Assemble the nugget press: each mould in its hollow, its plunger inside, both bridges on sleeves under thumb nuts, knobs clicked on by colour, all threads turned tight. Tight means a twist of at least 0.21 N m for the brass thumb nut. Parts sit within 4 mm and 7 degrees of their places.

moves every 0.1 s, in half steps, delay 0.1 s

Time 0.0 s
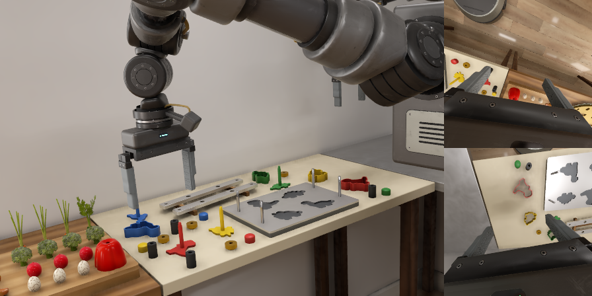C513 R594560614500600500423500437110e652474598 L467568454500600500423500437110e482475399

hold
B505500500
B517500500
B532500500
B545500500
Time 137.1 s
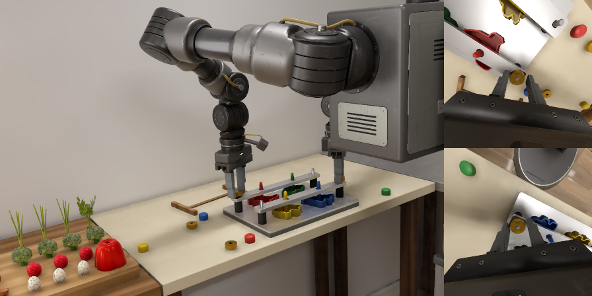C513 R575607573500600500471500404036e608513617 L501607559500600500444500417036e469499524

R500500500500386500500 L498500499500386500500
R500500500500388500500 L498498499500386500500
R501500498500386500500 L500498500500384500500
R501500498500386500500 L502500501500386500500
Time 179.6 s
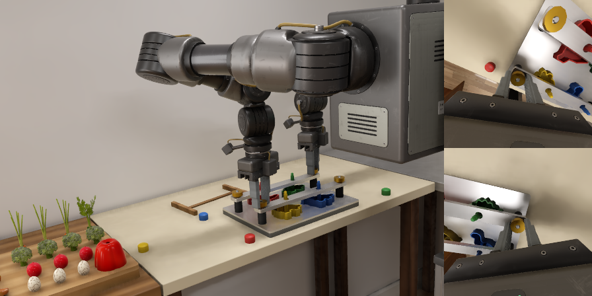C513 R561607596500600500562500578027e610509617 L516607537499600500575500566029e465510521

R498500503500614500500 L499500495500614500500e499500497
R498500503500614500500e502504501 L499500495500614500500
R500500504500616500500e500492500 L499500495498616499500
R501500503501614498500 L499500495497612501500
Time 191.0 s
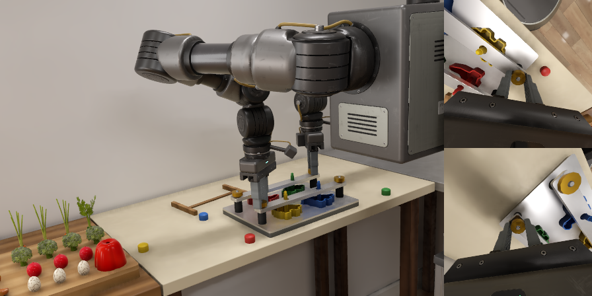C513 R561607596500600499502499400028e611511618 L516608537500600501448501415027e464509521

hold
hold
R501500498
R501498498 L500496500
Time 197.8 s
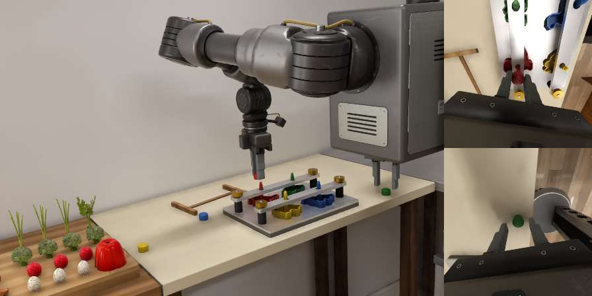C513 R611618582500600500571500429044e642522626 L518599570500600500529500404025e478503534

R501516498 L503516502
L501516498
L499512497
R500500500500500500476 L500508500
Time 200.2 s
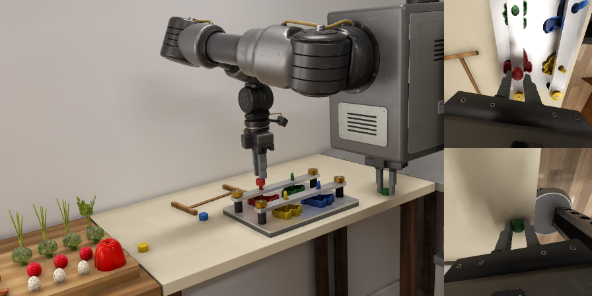C513 R611622582500600500571500429025e643526625 L519599570500600500529500404017e478503534

hold
L500504500
L500508500
L500510500
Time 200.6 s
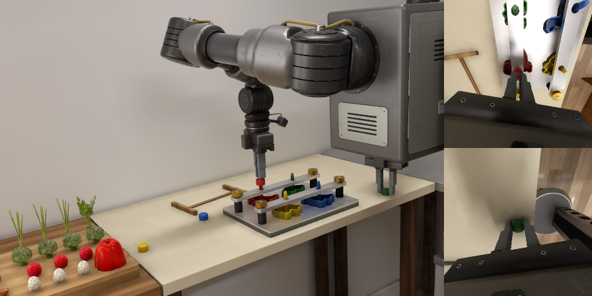C513 R611622582500600500571500429025e643526625 L519599570500600500529500404008e478503534

hold
hold
L500512500
L498518499
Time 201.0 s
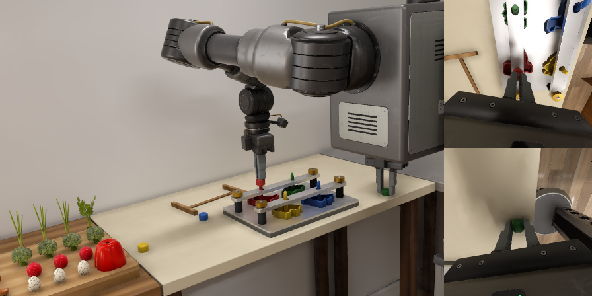C513 R611622581500600500571500429025e643526625 L519600570500600500529500404008e478503534

L498526499
L498532499
hold
hold
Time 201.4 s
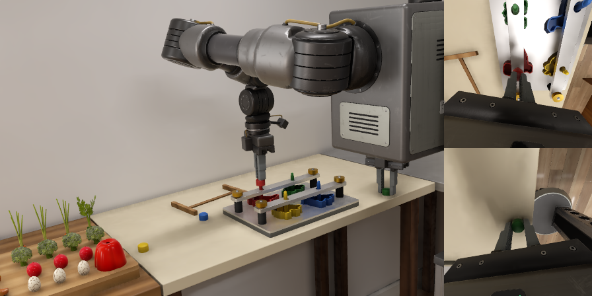C513 R611622581500600500571500429025e643526625 L519600570500600501529501404008e478504534

hold
R488482504 L500514500
R476462504 L498496499
R457448505498498499500 L491486495498496499500
R442444500 L483478490500492500536
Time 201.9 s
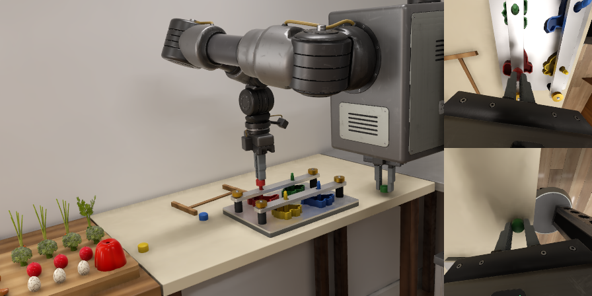C513 R609619582500600500571500429025e641522626 L519600570500600500529500404008e478504534

R418440500e428436487 L469484477501488498500
R400442500e421438480 L455500466501484498500e461494460
R382446502500498500500e418444477 L433512455500482500500
R374456504 L418518446500482500500
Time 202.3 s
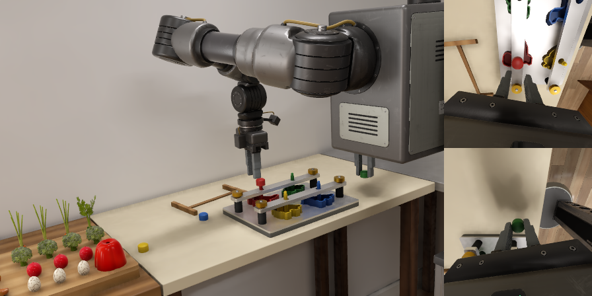C513 R592606582500600500571499430025e627509623 L513597566500600500537500407035e472501529

R371466504 L407520437500482500500
R373474501 L401522431500482500500
R382480502501498503500 L399520430500484500500
R393486503 L398522429500482500500
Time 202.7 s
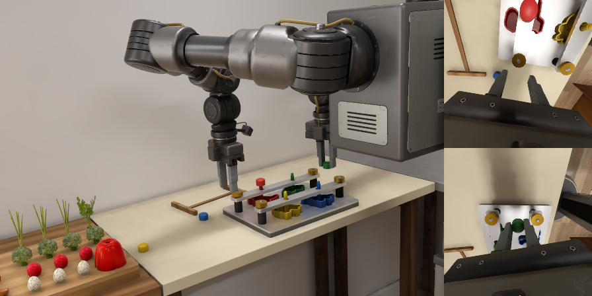C513 R565598583501600499572499430025e609503616 L493601554500600501549500413044e459504512

R412494503502498501500 L398524432500482500500
R431500503 L398524432499482502500
R454508503e468500476 L398522432499482502500e473508409
R475510503 L401520431500482500500
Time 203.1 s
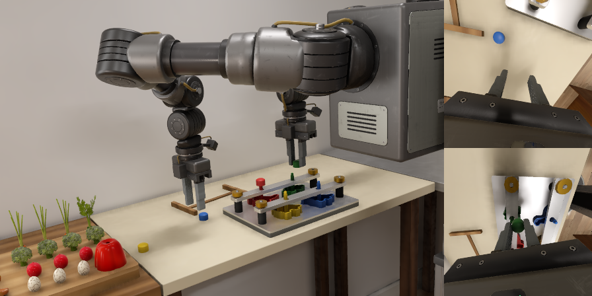C513 R545597584501600500573499431025e595503608 L471607539500600500560500420044e449507490

R490506501 L407520437500484500500
L416522442499484502500e488526427
L430522453499482502500e492530444
L444520462499482502500e497516463
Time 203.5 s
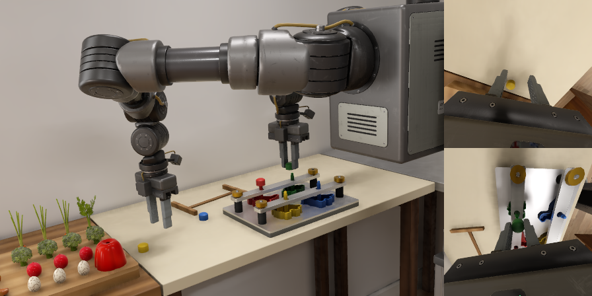C513 R542598584501600500573500431025e592503606 L451611525501600501570500428044e445511473

L463518476500486500500e498508480
L479516485500490500500
L491508495
L498502499501498503500
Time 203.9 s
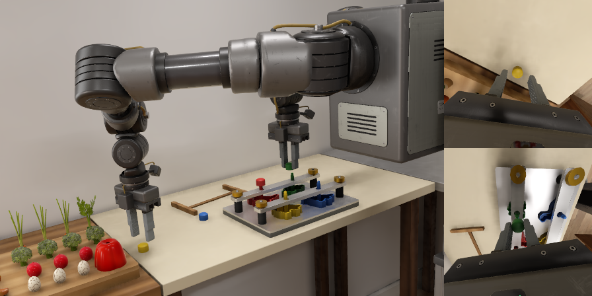C513 R542598584500600500573500431025e592503606 L442615519501600500577500436044e445514467

hold
L500500500500500500500
hold
hold
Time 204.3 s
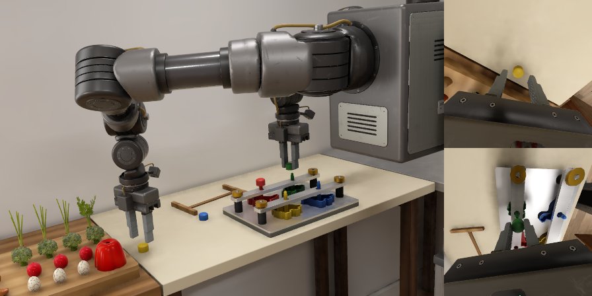C513 R542598584500600500573500431025e592503606 L441616519500600500578500437044e445514467

hold
R504504505 L502514501
R508510507 L502526501
R508514507 L502532501
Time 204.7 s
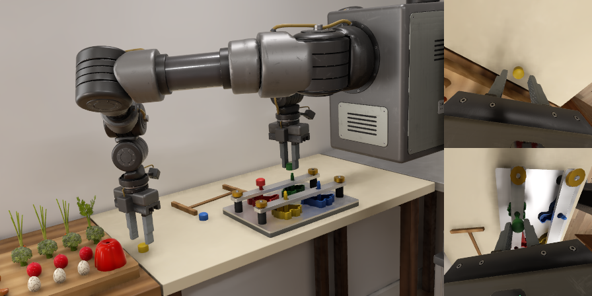C513 R542599585500600500573500431025e593503606 L441618519500600500578500437044e445515467

R506514506 L502528501
R502516504 L501518498
R502516501
R501514498
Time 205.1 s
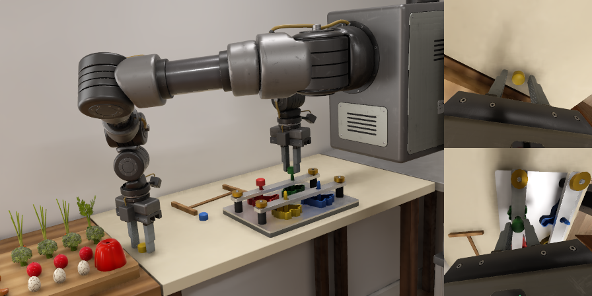C513 R543602586501600500573499432025e593506607 L441623519500600500578500437044e445518469

R500508500 L500498500500500500476
R500504500
L500500500
hold
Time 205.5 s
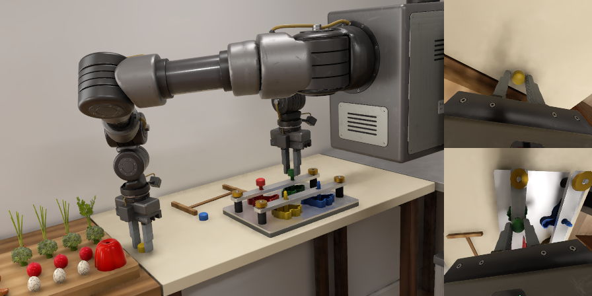C513 R543603586500600500573500431025e593507607 L441622519500600500578500437026e445518469

hold
hold
L500500500500500500494
hold
hold
R500502500500500500511
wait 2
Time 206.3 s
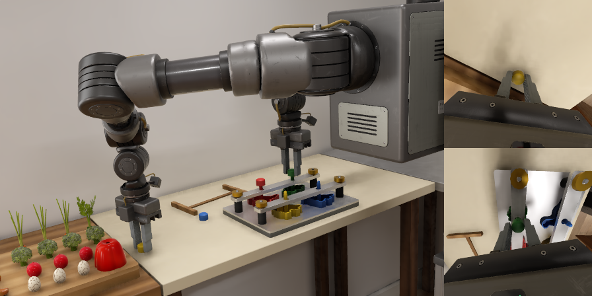C513 R543604586500600500573500431034e593507607 L441622519500600500578500437025e445518469

hold
R500490500
R500470500
R500466500
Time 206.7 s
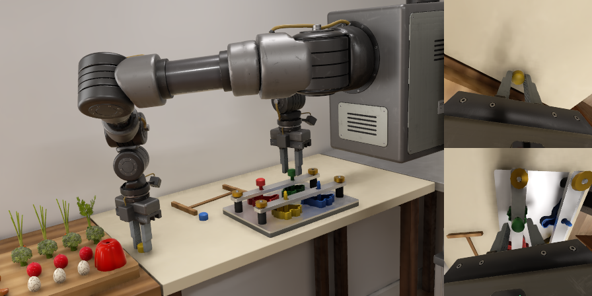C513 R543602585500600500573500431036e593507607 L441622519500600500578500437025e445518469

R502482501
R503496499500500500473
hold
hold
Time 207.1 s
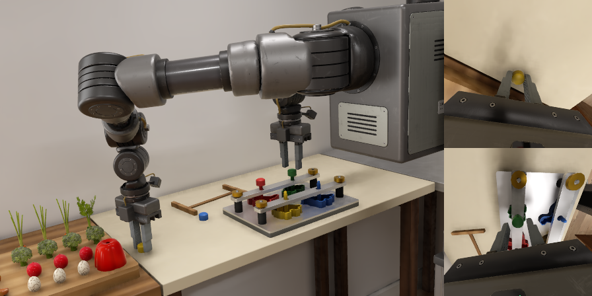C513 R543599585500600500573500431029e594504607 L441622519500600500578500437025e445518469

hold
hold
hold
R500504500
R500508500
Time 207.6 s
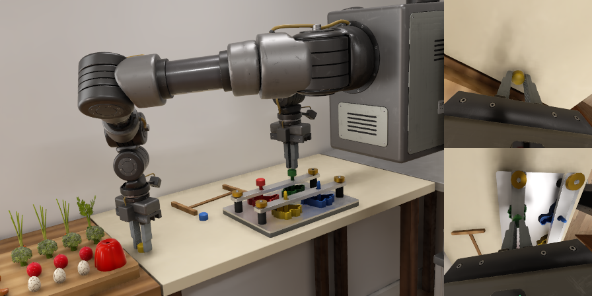C513 R543599585500600500573500431007e594504607 L441622519500600500578500437025e445518469

R500510500
hold
hold
R500510500
R500518500
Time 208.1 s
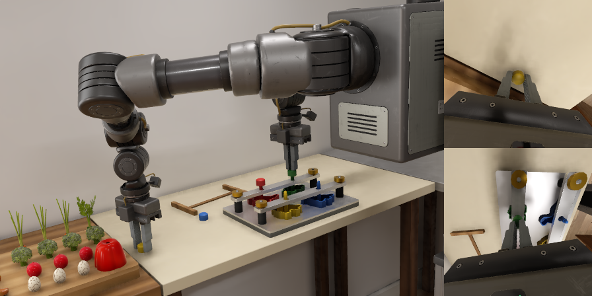C513 R543600585500600500573500431007e594505607 L441622519500600500578500437025e445518469

R500526500
R500532500
hold
R500530500
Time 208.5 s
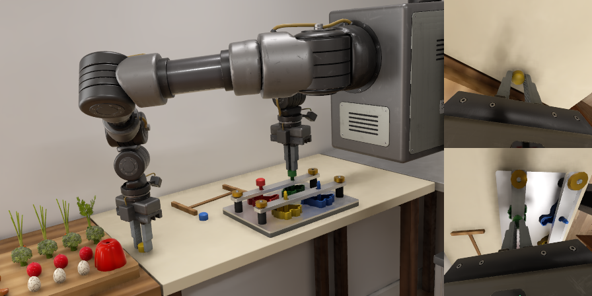C513 R543600585500600501573501431007e593505607 L442622518500600501578501437025e445518469

hold
hold
R500514500 L506484506500498500500
R502500501 L518468509
R507486504 L536464514500496500500
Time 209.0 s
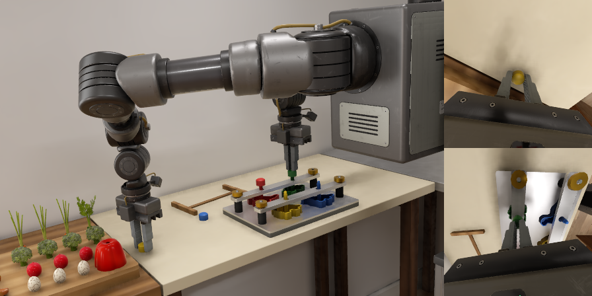C513 R543600585500600501573500431007e593505607 L442621519500600501578501437025e445517468

R518472509 L555466517498494499500
R537468515 L577466523498494499500
R555474526e549470527 L595466529500496500500
R573480537 L610470534500496500500
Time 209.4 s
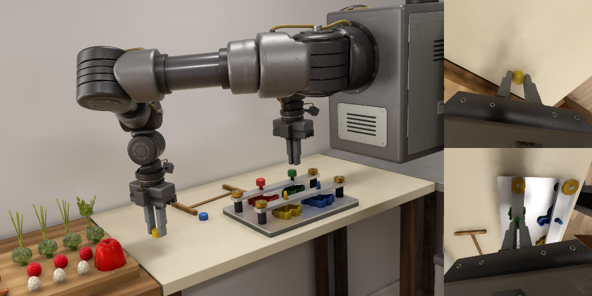C513 R547596587500600500573500431007e598502610 L453614522500600500580500440025e445514470

R588480544 L618470536500494500500e511480572
R601482549 L620470537498494499500
R608484553 L621472535498494499500
R606486552 L623472536500494500500
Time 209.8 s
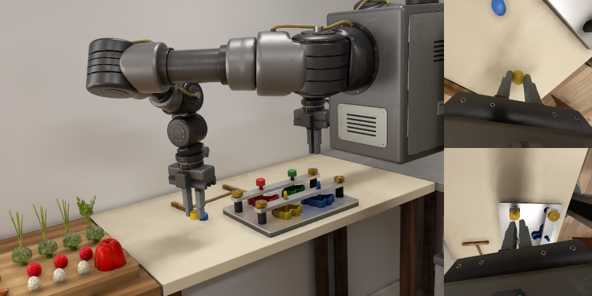C513 R565591596500600500573500431007e616497618 L477607530499600500582501443025e447511485

R596486546 L618472536500494500500
R578488537e585488514 L618474536499494497500e555480615
R560492529e566490507 L618476536499494497500e569464618
R540498519e544496505 L613476533501494498500e582456612
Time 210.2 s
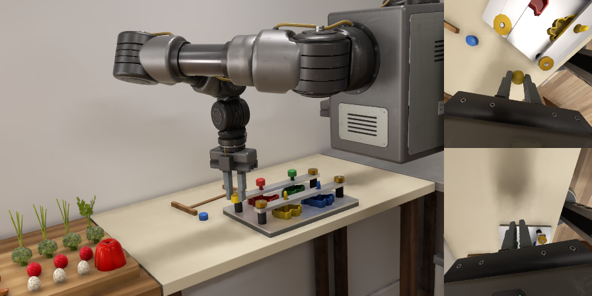C513 R586588606500600500573500431007e638495623 L503601537500600500585500447025e457508508

R525502513e527500502 L602480528500494500500e579466598
R510502506 L582486523500494500500
R502500501 L563494519500494500500
L541504513501496498500
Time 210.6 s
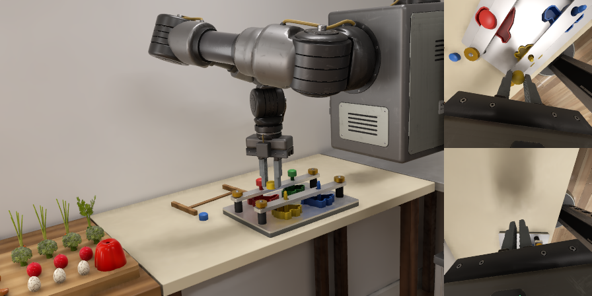C513 R592588609500600500573500431007e645494624 L525597544499600500587501450025e473501529

L525510508501496498500
L512508503
hold
hold
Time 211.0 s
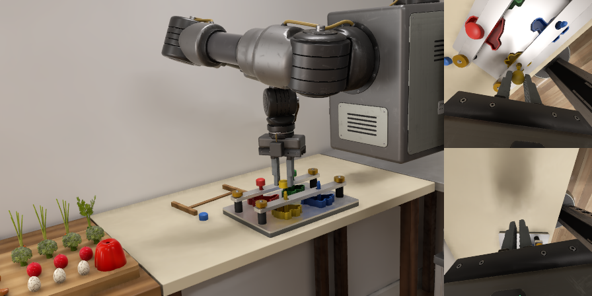C513 R592588609500600500573500431007e645494624 L532598546500600501588500453025e479502535

L498500499
hold
hold
hold
hold
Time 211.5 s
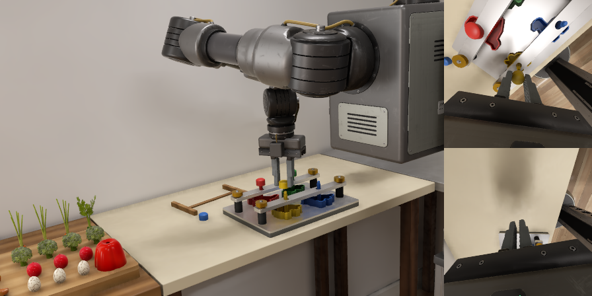C513 R592588609500600500573500431007e645494624 L532598546500600501588500453025e479502535

hold
L501504505
L505510510
L505514510
L503514507
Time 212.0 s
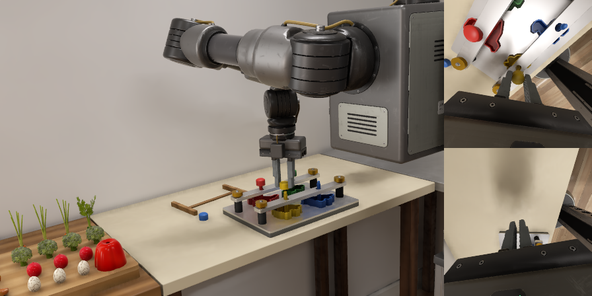C513 R592588609500600500573500431007e645494624 L533600547500600500588500453025e479503535

L501514503
L500516500
L500514500
L500508500
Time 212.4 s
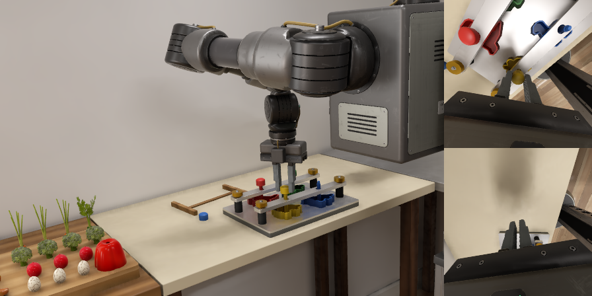C513 R592588609500600500573500431007e645494624 L533603547500600500588500453025e480506536

L500504500
hold
hold
L500502500500500500511
hold
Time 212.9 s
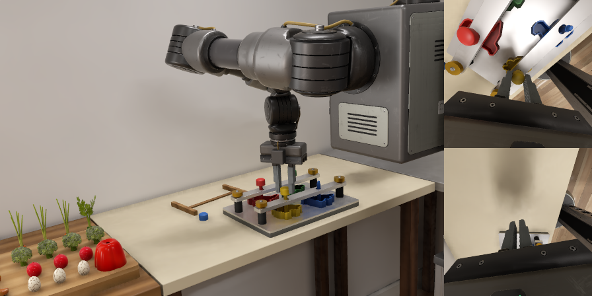C513 R592588609500600500573500431007e645494624 L533603548500600501588500453025e480507536

hold
hold
L501490498
L501472498
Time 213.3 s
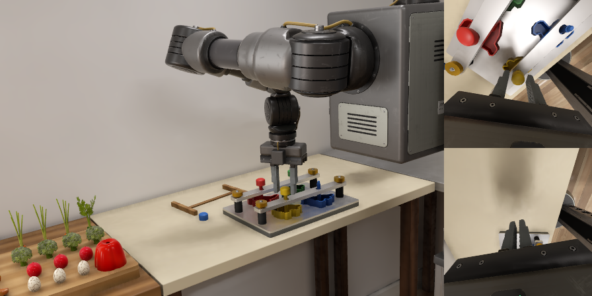C513 R592588609500600500573500431007e645494624 L533604548500600501588500453036e480507536

L500468500
L500482500
L498496499498500499473
hold
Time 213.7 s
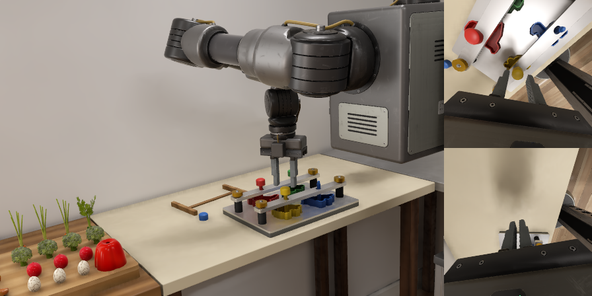C513 R592588609500600500573500431007e645494624 L533599547500600501588500453036e480503536

L500500500500500500500
hold
hold
hold
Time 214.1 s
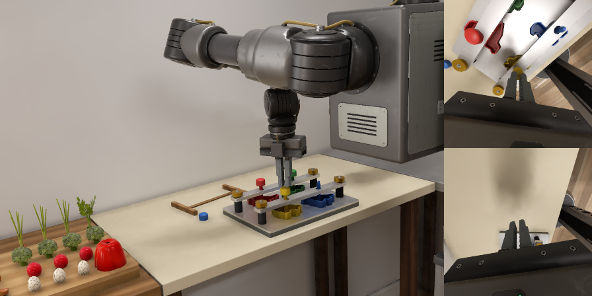C513 R592588609500600500573500431007e645494624 L533599547500600500588500453007e480503536

L500502500
L500508500
L500510500
hold
hold
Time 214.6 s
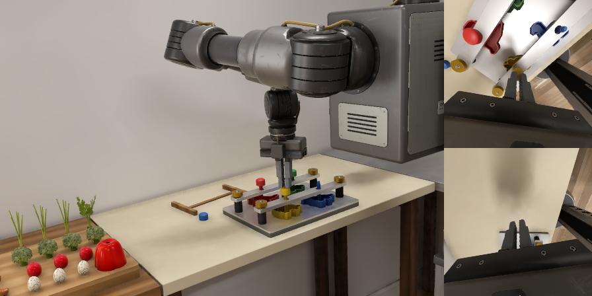C513 R592588609500600500573500431007e645494624 L533600548500600500588500453007e480504536

L500512500
L500518500
L498526499
L498532499
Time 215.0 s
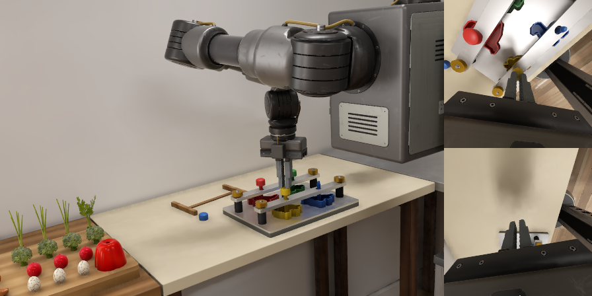C513 R592588608500600500573500431007e645494624 L533600548500600501588501453007e480504536

hold
hold
hold
L500510500e505502503
L496492500498500499537e499482497
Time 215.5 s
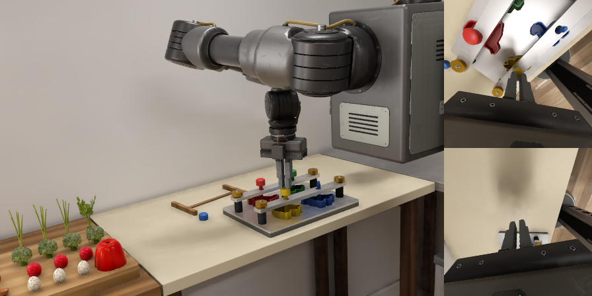C513 R592588608500600500573500431007e645494624 L533600548500600501588501453007e480505536

L481480505498494499500e486478485
L464472509500488500500
L442482512500484500500
L419494519500478500500
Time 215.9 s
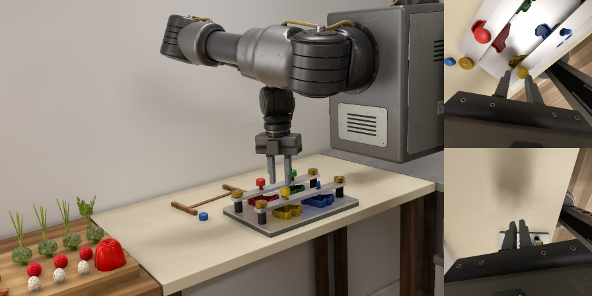C513 R592588609500600500573500431007e645494624 L529597549500600500590500457037e477501533

L395504528500476500500
L377510531500476500500
L369516531500476500500
L375522530502476501500
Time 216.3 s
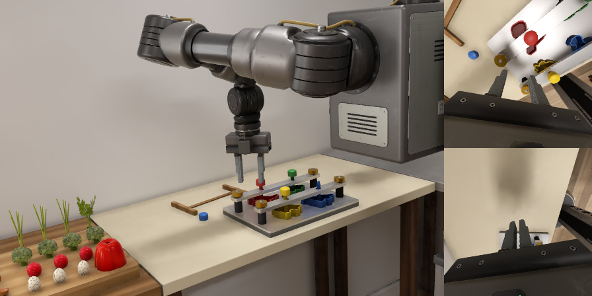C513 R592588609500600500573500431007e645494624 L508597554500600500596500472044e465501520

L389534526502474501500e476522467
L408548522502476501500e487528483
L431560517502482501500
L452564513502486501500
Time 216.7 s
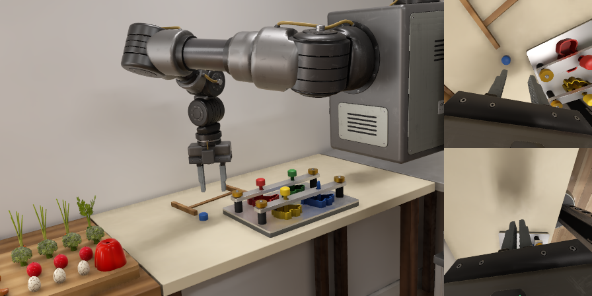C513 R592588609500600500573500431007e645494624 L484604560500600500600500490044e459506512

L477552507
L493534503
L502516501
L503504499499500502500
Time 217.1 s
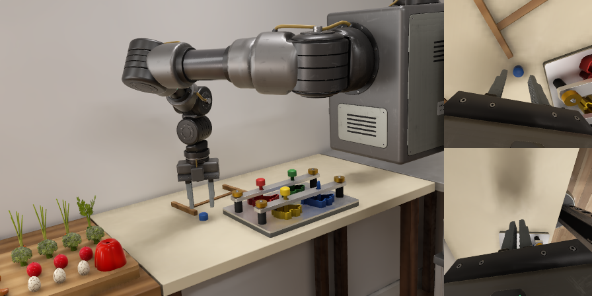C513 R592588609500600500573500431007e645494624 L477615562500600500600500496044e459514512

hold
hold
hold
L500500500
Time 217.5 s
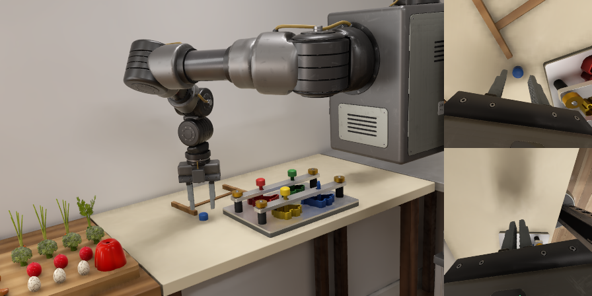C513 R592588609500600500573500431007e645494624 L477616561500600500600500496044e459514513

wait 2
L500514500
L500528500
L500534500
L500528500501500498476
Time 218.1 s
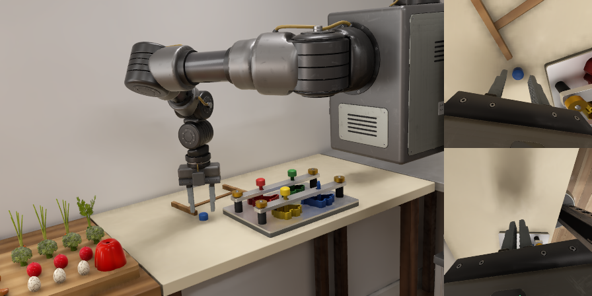C513 R592588609500600500573500431007e645494624 L477618562500600500600500497044e459516514

L499516497
L499506497
hold
hold
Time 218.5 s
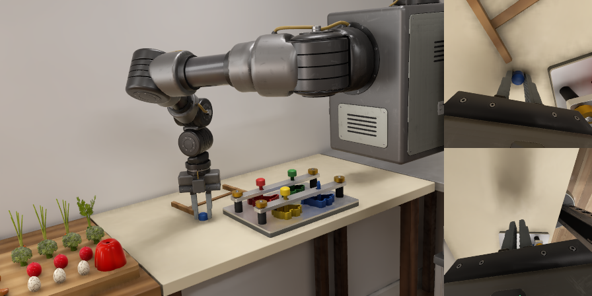C513 R592588609500600500573500431007e645494624 L477622561500600500600500497025e459519514

hold
L500500500500500500494
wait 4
L510470499
L522440499500498500500
L539414500
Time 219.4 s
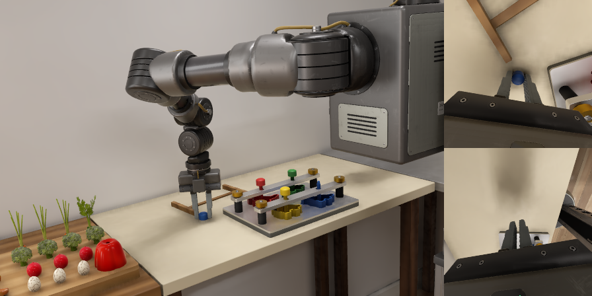C513 R592588609500600500573500431007e645494624 L477620561500600500600500497025e459517513

L558406500499498502500e508436510
L580416499e519440523
L597438498498498499500
L612462500498498499500
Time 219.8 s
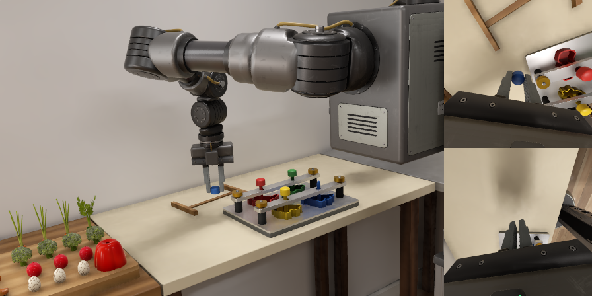C513 R592588609500600500573500431007e645494624 L489602561499600501600501498025e461505515

L621478500498498499500
L626488501
L626494501500498500500
L627498499e583482575
